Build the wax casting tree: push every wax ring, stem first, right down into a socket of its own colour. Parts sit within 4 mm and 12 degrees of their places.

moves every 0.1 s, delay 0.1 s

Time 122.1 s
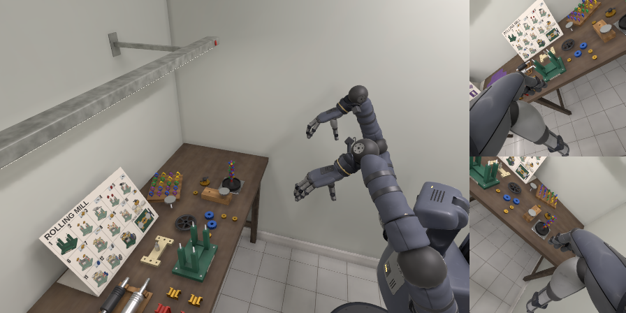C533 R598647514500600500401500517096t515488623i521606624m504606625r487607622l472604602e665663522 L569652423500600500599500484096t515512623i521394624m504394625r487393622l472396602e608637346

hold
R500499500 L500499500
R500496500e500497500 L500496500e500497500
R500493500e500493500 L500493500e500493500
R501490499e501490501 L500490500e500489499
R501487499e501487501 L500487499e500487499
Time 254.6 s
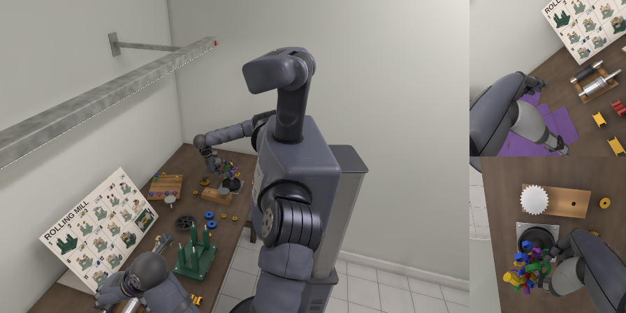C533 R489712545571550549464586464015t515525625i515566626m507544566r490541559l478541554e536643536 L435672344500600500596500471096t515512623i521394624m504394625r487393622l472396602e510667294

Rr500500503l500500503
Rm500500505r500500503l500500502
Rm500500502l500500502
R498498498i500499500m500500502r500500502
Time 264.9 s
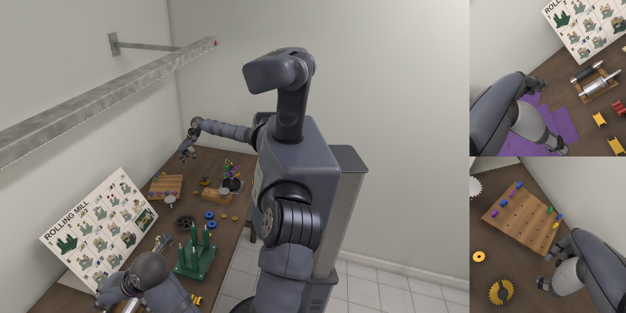C533 R438709557519598501402519497016t515526624i515568625m506543574r490540566l479539559e525657528 L435672344500600500596500471096t515512623i521394624m504394625r487393622l472396602e510667294

R457518500504500519500
R458519499505500520500
R462520499505500520500
R467518499504500519500
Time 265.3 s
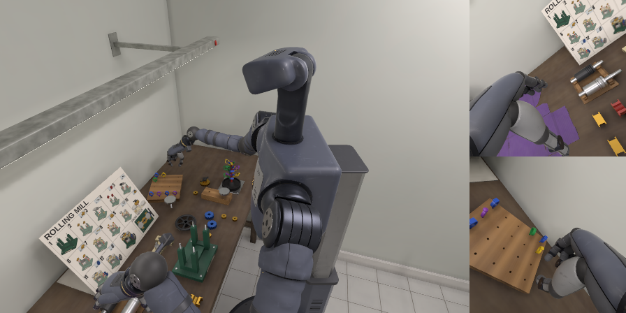C533 R419716557491599507400491496015t515526624i515568625m506543574r490540566l479539559e517665520 L435672344500600500596500471096t515512623i521394624m504394625r487393622l472396602e510667294

R475516499504500517500
R484514500503500514500
R493508500502500508500
hold
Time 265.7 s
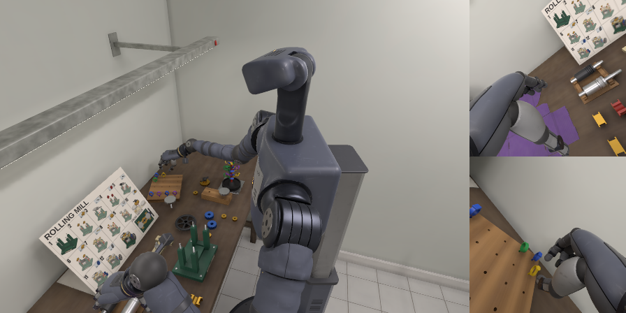C533 R406723557467594512406467495015t515526624i515568625m506543574r490540566l479539559e509670512 L435673344500600500596500471096t515512623i521394624m504394625r487393622l472396602e510667294

R501501500
hold
hold
R497507502
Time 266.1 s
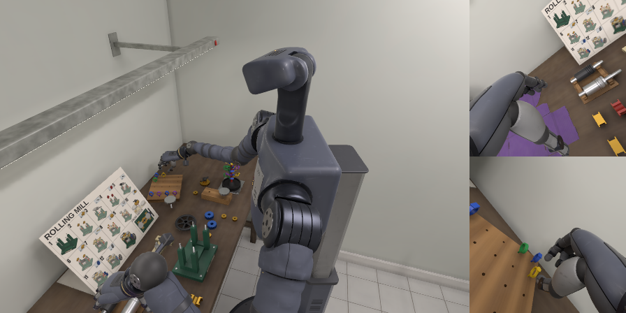C533 R406724557465593513406465495015t515526624i515568625m506543574r490540566l479539559e509671512 L435672344500600500596500471096t515512623i521394624m504394625r487393622l472396602e510667294

R494515504499499500500
R493517503
R493516502
R495512501
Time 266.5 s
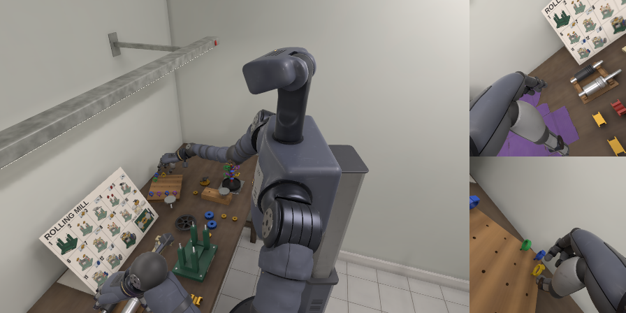C533 R404729558464593512407465494015t515526624i515568625m506543574r490540566l479539559e503669510 L435672344500600500596500471096t515512623i521394624m504394625r487393622l472396602e510667294

R497507500
R500503500500500500500
hold
R500500501
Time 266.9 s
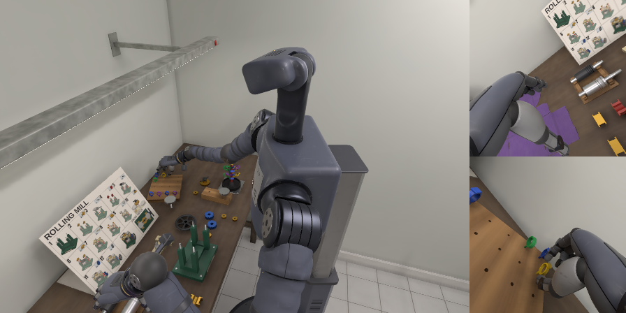C533 R402732559464593512407465494015t515526624i515568625m506543574r490540566l479539559e497667509 L435673344500600500596500471096t515512623i521394624m504394625r487393622l472396602e510667294

R500500501
hold
Rt500503500i500496500
hold
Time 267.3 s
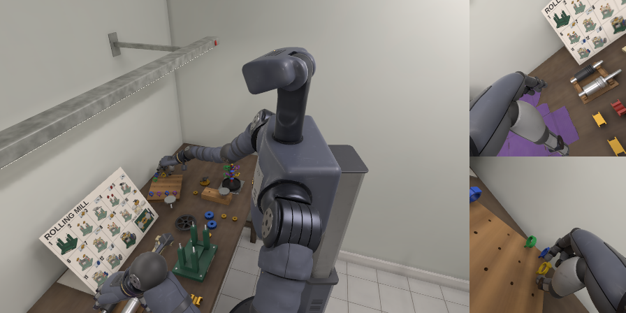C533 R402733559464593512407465494015t515526624i515568625m506543574r490540566l479539559e497667510 L435673344500600500596500471096t515512623i521394624m504394625r487393622l472396602e510667294

Rt500503500i500495500
Rt500503500i500495500
Ri500495500
Rt500499500i500498499
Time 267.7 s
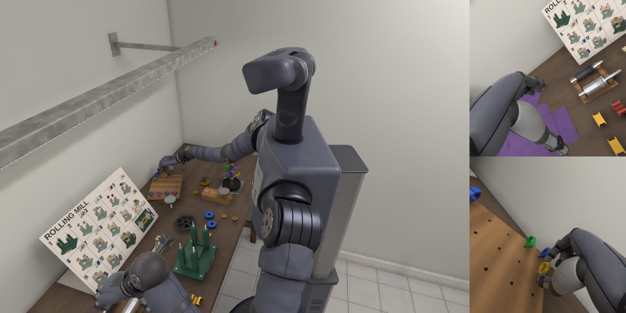C533 R402733559464593512407465494010t515529624i515564626m506543574r490540566l479539559e497667509 L435672344500600500596500471096t515512623i521394624m504394625r487393622l472396602e510667294

Rt501504499i501495498m500500498r500500499l500501499
Rt501505499m500500497r500500497l501500498
R500499500t501507499l501500497
R500493500m500500497r500500497l501500497
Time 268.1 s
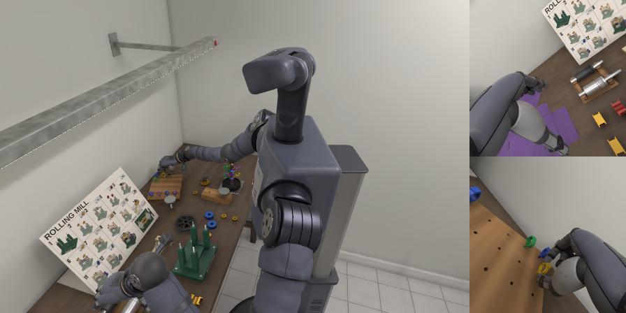C533 R402732559464593512407465494009t515528624i516562625m506543572r490540564l479539558e497667510 L435672344500600500596500471096t515512623i521394624m504394625r487393622l472396602e510667294

R501486500m500500497r500500497
R505479502499500500500t500505499m500500497l500501498
R510475503497501500500m500500497r500501498
R518476505495501499500
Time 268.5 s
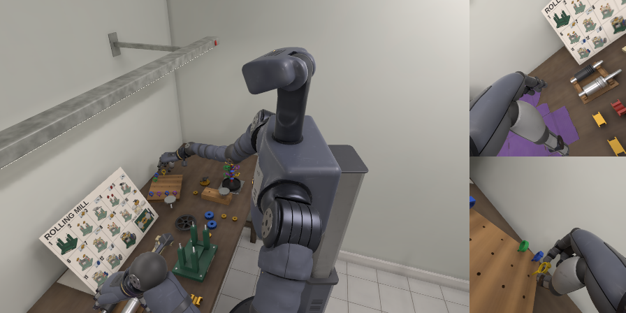C533 R404726559465593511407465495009t515529624i516563625m506544569r490540561l479540555e502668511 L435673344500600500596500471096t515512623i521394624m504394625r487393622l472396602e510667294

R525480507495501499500
R531482509495502499500m500501498r500501498l500501499
R534483508494502499500
R537484508494501499500
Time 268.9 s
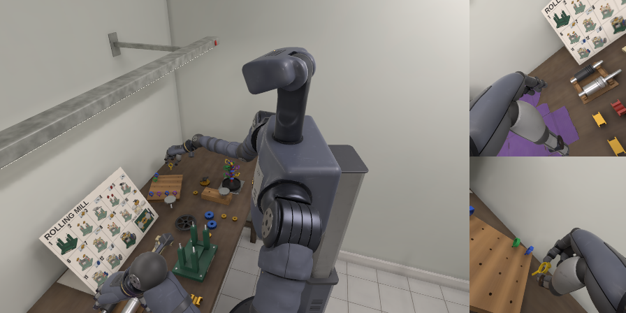C533 R415717562466594505406466500009t515529624i516563625m506544567r490541559l478541554e516669516 L435673344500600500596500471096t515512623i521394624m504394625r487393622l472396602e510667294

R540485508494501499500
R544486508493502498500
R547487507493502498500
R550489506492502498500
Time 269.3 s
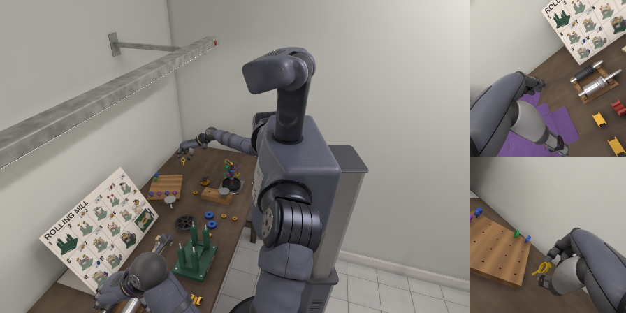C533 R434710565468595497405468506010t515529624i516563625m506545566r490542559l478541553e532667520 L435673344500600500596500471096t515512623i521394624m504394625r487393622l472396602e510667294

R552491504491503498500
R553493501490503498500
R553495499490503498500
R552496498489503498500e534494492
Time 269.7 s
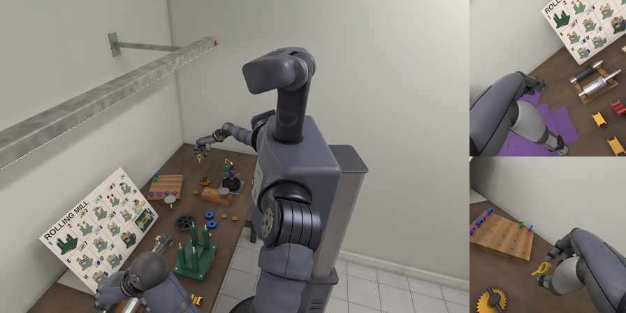C533 R456706566470594485405472514009t515529624i516563625m506545566r490542559l478541553e549665518 L435672344500600500596500471096t515512623i521394624m504394625r487393622l472396602e510667294

R553498497488503497500e532493492
R553500496487503497500e530494490
R551501494486504497500e527494489
R546501494485504497500
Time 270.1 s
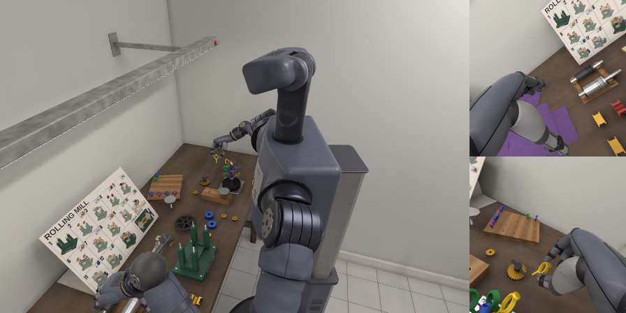C533 R480706564472591470405479523009t515529624i516563625m506545566r490542559l478541553e564663514 L435673344500600500596500471096t515512623i521394624m504394625r487393622l472396602e510667294

R540502494484504496500
R529504494485504496500
R519505494488503497500
R510504497493502499500
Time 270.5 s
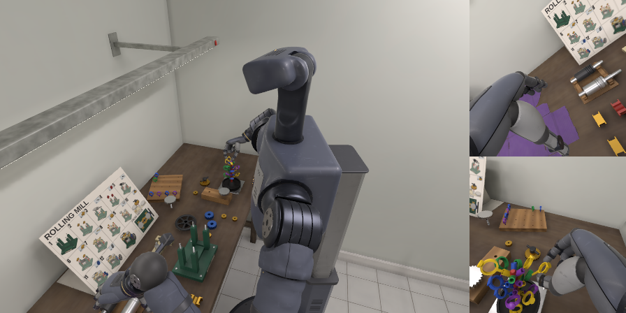C533 R495706560474584452406489533009t515529624i516563625m506545566r490542559l478541553e571661511 L435672344500600500596500471096t515512623i521394624m504394625r487393622l472396602e510667294

hold
R500500500500500499500
hold
hold
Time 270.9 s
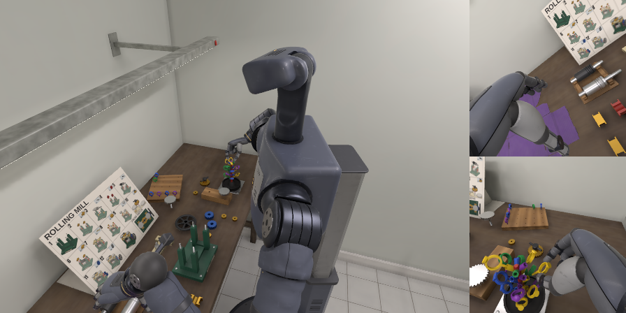C533 R497707559474582449406492534009t515529624i516563625m506545566r490542559l478541553e572660510 L435672344500600500596500471096t515512623i521394624m504394625r487393622l472396602e510667294

R499502498499498498500
R499504497498497497500
R499505496498498498500
R500505495
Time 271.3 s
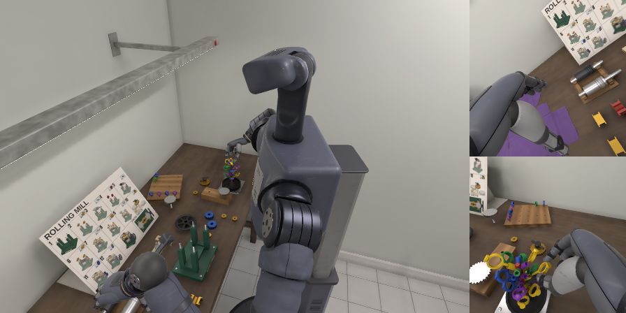C533 R497708559478582447405495532009t515529624i516563625m506545566r490542559l478541553e571660512 L435672344500600500596500471096t515512623i521394624m504394625r487393622l472396602e510667294

R500505495
R501505495
R501505495
R500504496
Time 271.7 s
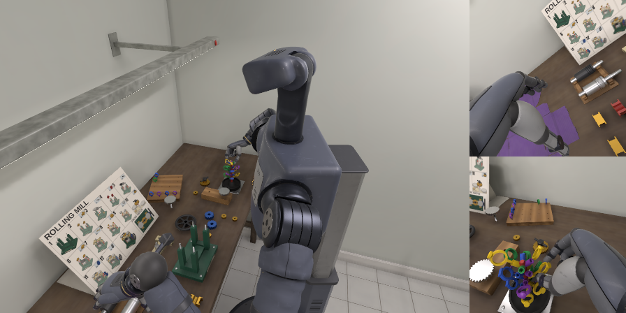C533 R497710556478582447405495532009t515529624i516563625m506545566r490542559l478541553e571661511 L435672344500600500596500471096t515512623i521394624m504394625r487393622l472396602e510667294

R500502498
R500501499
hold
hold
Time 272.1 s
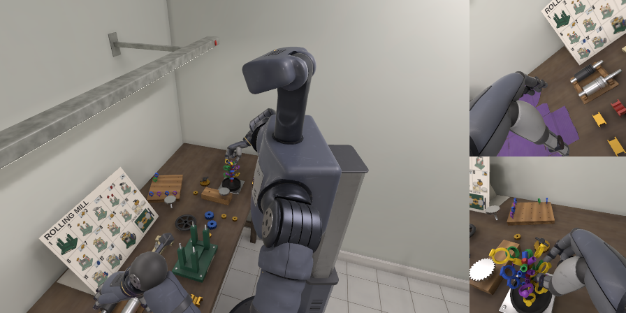C533 R497711556478582447405495532009t515529624i516563625m506545566r490542559l478541553e571661510 L435672344500600500596500471096t515512623i521394624m504394625r487393622l472396602e510667294

Rt501503500i500498500
Rt501500500i500499500
Rt500498500i500501500
Rt500497500i500502500
Rt500497500i500503500
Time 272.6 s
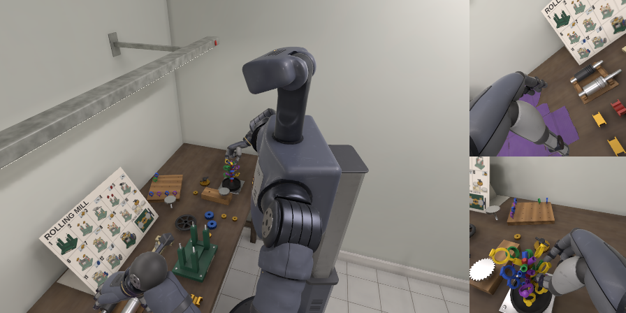C533 R497711556478582447405495532011t515528624i515564625m506545566r490542559l478541553e571661510 L435672344500600500596500471096t515512623i521394624m504394625r487393622l472396602e510667294

hold
Ri500502500m500500502r500499503l500500502
Ri500502500m500501504r500498503
R501497502m500499506r500498504l501498503
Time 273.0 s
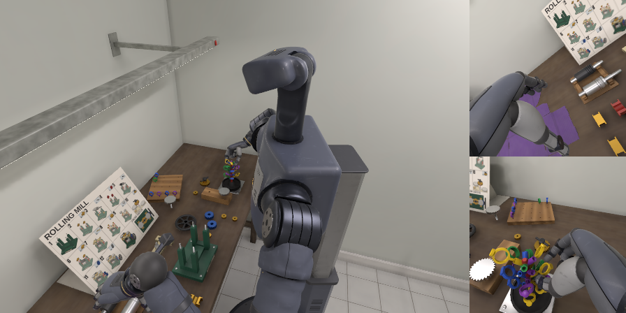C533 R497711555478582447405495532015t515526624i516566625m506545566r490541559l478541554e571661510 L435672344500600500596500471096t515512623i521394624m504394625r487393622l472396602e510667294

R502492506m500499505r500499503l501498503
R503484509503500501500m500499504
R502476510509501501500r500500502l500500502
R495473504514501500500m500500502l500500502
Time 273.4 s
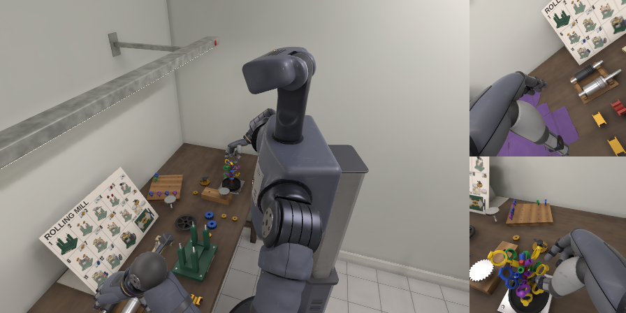C533 R497708558478582448405494532016t515526624i516568625m506543572r490539564l479539557e572660511 L435672344500600500596500471096t515512623i521394624m504394625r487393622l472396602e510667294

R484472493517501501500r500500502
R473477485517501501500r500501501e513498490
R466485480516501501500e507501492
R461494477515501501500e501505494
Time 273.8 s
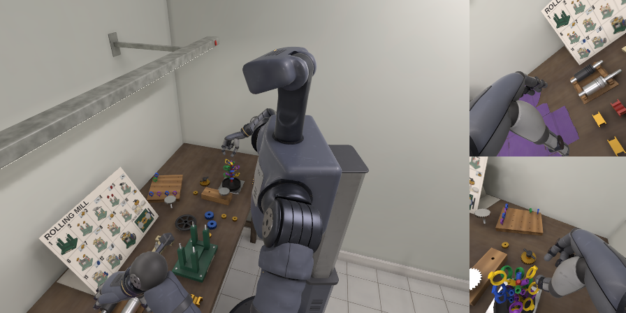C533 R491697557476592469406486531016t515525624i516568625m506543574r490540566l479539559e578658507 L435672344500600500596500471096t515512623i521394624m504394625r487393622l472396602e510667294

R458501476515501501500
R456508476515501502500
R455513476514501502500
R455518476513501501500
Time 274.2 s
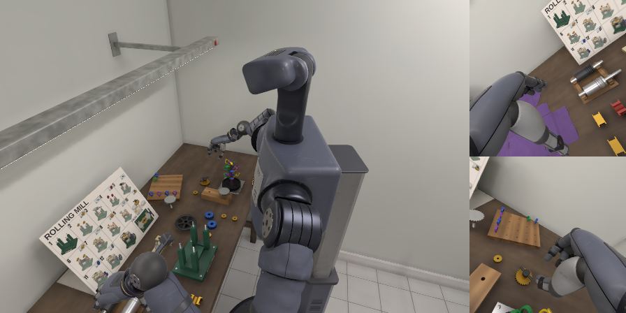C533 R473697548475596491407478528016t515525624i516568625m506543574r490540566l479539559e576661506 L435672344500600500596500471096t515512623i521394624m504394625r487393622l472396602e510667294

R456521477512501501500
R457524478512501501500
R459525478512501501500e464533474
R459526477511500501500e462532469
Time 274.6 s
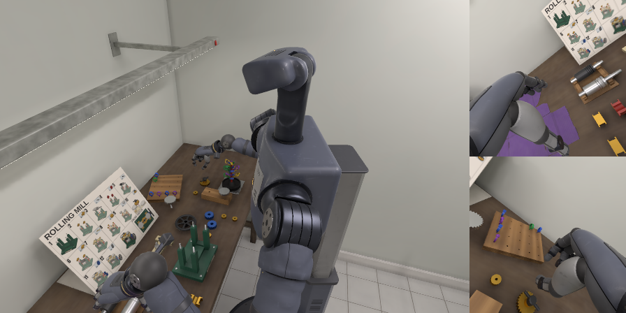C533 R454706538473596509407472525016t515525624i516568625m506543574r490540566l479539559e564673501 L435672344500600500596500471096t515512623i521394624m504394625r487393622l472396602e510667294

R459526476511500501500e462528467
R460524474511501500500
R460522472510501500500
R462518472509501501500e467513473
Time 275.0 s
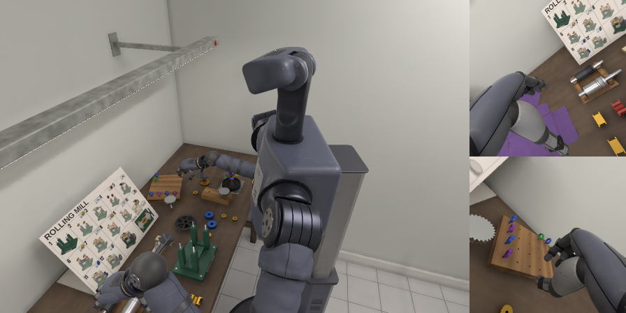C533 R435717528473593525408468521016t515525624i516568625m506543574r490540566l479539559e547685487 L435672344500600500596500471096t515512623i521394624m504394625r487393622l472396602e510667294

R467513473509501501500e474507483
R474509477508500500500e480504489
R481506484506500500500e485502494
R488504491e491501497
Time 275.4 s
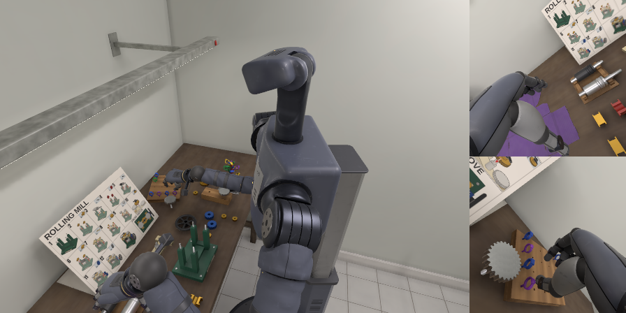C533 R420723517473589537408465517016t515525624i516568625m506543574r490540566l479539559e534689478 L435673344500600500596500471096t515512623i521394624m504394625r487393622l472396602e510667294

R495502497501500501500e497500499
hold
hold
hold
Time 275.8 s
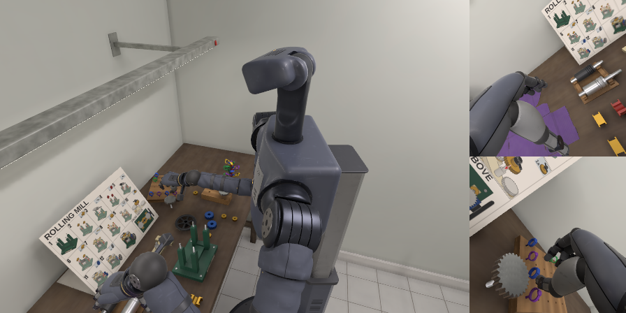C533 R417724515472587540408463516016t515525624i516568625m506543574r490540566l479539559e532690477 L435672344500600500596500471096t515512623i521394624m504394625r487393622l472396602e510667294

hold
R501500501
hold
hold
hold
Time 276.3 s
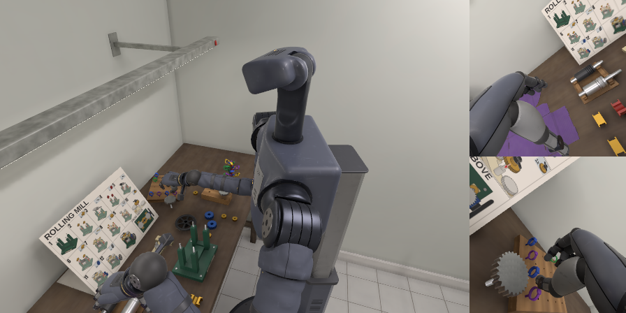C533 R418724515472587540408463516016t515525624i516568625m506543574r490540566l479539559e532690478 L435673344500600500596500471096t515512623i521394624m504394625r487393622l472396602e510667294

R498508503e498499507
R495516507e496498512
R494517508e494498509
R495515507
R497511505
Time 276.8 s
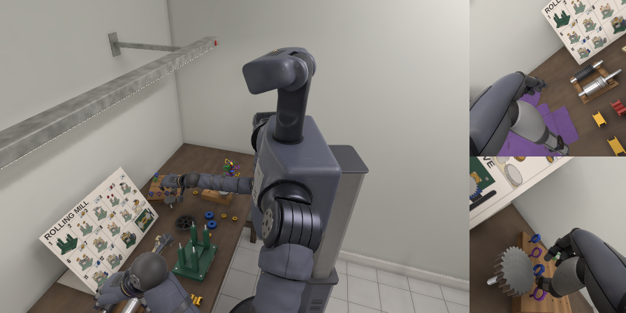C533 R416729517472587540408463516016t515525624i516568625m506543574r490540566l479539559e530689481 L435672344500600500596500471096t515512623i521394624m504394625r487393622l472396602e510667294

R498507503
hold
hold
hold
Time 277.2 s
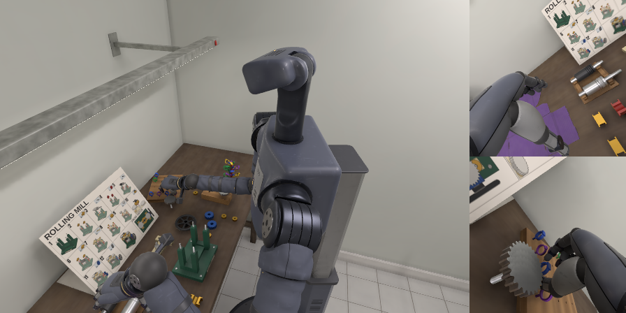C533 R415733519472587540408463516016t515525624i516568625m506543574r490540566l479539559e529689481 L435673344500600500596500471096t515512623i521394624m504394625r487393622l472396602e510667294

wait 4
Rt500505500i500495500
hold
Rt500505500
Rt500505500i500495500
Rt500503499i500496499m500500499
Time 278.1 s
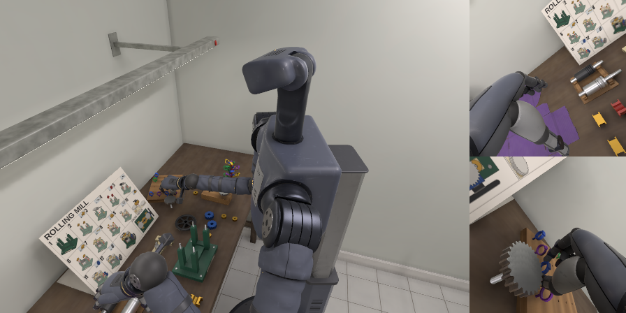C533 R415733519472587540408463516010t515529625i516565626m506543574r490540566l479539559e529689481 L435672344500600500596500471096t515512623i521394624m504394625r487393622l472396602e510667294

Rt500505498i500494498m500500497r500500497l500500498
R500496500
R500490500t501508498i501493498m500500497r500500497l501500497
R501482500500500498500m500500497r500500497
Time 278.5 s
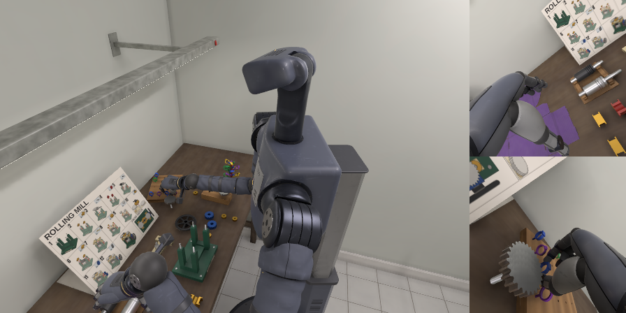C533 R415732519472587540408463516009t515530624i515563625m506544572r490540563l479539558e529689481 L435673344500600500596500471096t515512623i521394624m504394625r487393622l472396602e510667294

R502474501500498494500m500500497l501501498
R508468505500497490500
R518466509499496486500t500507499i501493499m500500497r500501498l500501498
R528468512499495483500
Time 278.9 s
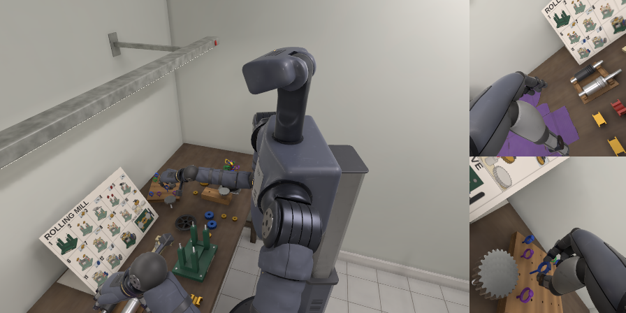C533 R417722520478589539405471514008t515530624i515563625m507544569r490540561l479540555e530686489 L435673344500600500596500471096t515512623i521394624m504394625r487393622l472396602e510667294

R536472514499494483500
R541476516499495484500
R544479517499495485500
R545482518499496485500
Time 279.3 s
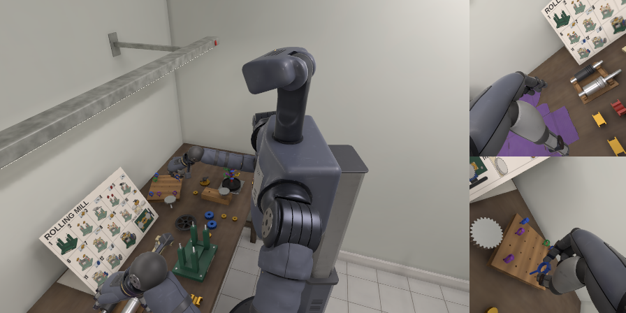C533 R432709525497593537400495507009t515530625i515563626m507544566r491541559l479540554e536678506 L435673344500600500596500471096t515512623i521394624m504394625r487393622l472396602e510667294

R546484519499496486500
R547485520499496487500
R548486520499497488500
R548487520500497488500
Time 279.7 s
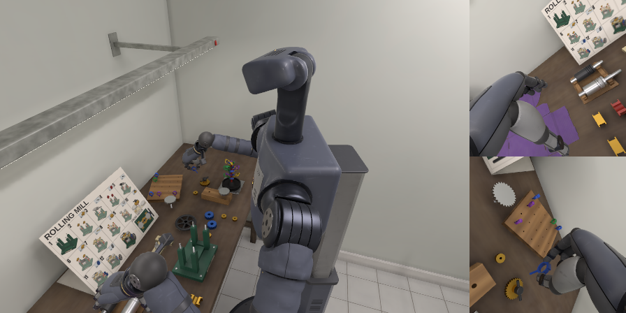C533 R453702533514592536401515500008t515530625i515563626m507544566r491541559l479540554e548667517 L435673344500600500596500471096t515512623i521394624m504394625r487393622l472396602e510667294

R548487520500497489500
R545488519499497489500
R540491516499498490500
R532494513500498491500
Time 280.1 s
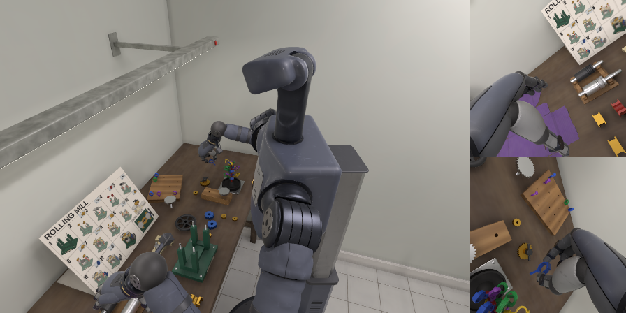C533 R474697541527589537405531494008t515530625i515563626m507544566r491541559l479540554e561658520 L435672344500600500596500471096t515512623i521394624m504394625r487393622l472396602e510667294

R524498510500498493500
R515499506500499496500
R506500503500500498500
R501500501
